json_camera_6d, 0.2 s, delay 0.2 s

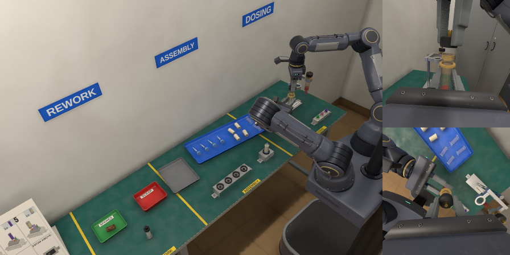R 504 -204 1479, 10 74 67, 11 -68 73, 33. L 513 -144 1532, 70 -53 48, 71 42 -56, 24. Base. Camera 1985, -10 -73 -67
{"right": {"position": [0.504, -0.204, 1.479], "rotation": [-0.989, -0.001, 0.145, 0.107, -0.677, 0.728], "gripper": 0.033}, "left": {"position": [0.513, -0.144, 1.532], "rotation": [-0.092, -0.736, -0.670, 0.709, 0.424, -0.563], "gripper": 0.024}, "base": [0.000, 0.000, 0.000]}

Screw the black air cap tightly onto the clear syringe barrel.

{"right": {"position": [0.503, -0.197, 1.482], "rotation": [-0.989, -0.002, 0.145, 0.108, -0.677, 0.728], "gripper": 0.023}, "left": {"position": [0.512, -0.144, 1.532], "rotation": [-0.090, -0.735, -0.672, 0.709, 0.426, -0.562], "gripper": 0.016}, "base": [0.000, 0.000, 0.000]}
